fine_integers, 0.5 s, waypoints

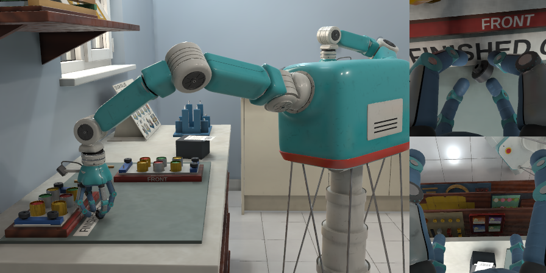R 280 -266 258, 0 0 -100, 0 100 0, 126, tips 0 -73 123, 72 0 123, 0 72 123, -72 0 123. L 235 757 34, 1 -1 -100, 100 -3 1, 34, tips 0 24 123, 23 0 123, 0 -23 123, -23 0 123. Base. Camera -836 1260 457, 76 -62 -20, -63 -77 -2
28046,-26628,25767,1,-31403,-2,12610,0,-7255,12322,7238,0,12328,0,7237,12328,-7237,0,12328,23507,75655,3438,22434,21872,-19,3386,0,2387,12342,2344,0,12329,0,-2339,12285,-2331,0,12292,0,0,0

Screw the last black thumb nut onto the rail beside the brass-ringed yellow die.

28046,-26631,25766,1,-31408,-2,12610,0,-7253,12323,7235,0,12329,0,7235,12329,-7235,0,12329,23616,77268,3478,22433,21871,-18,3447,0,2401,12331,2321,0,12317,0,-2404,12355,-2296,0,12376,0,0,0
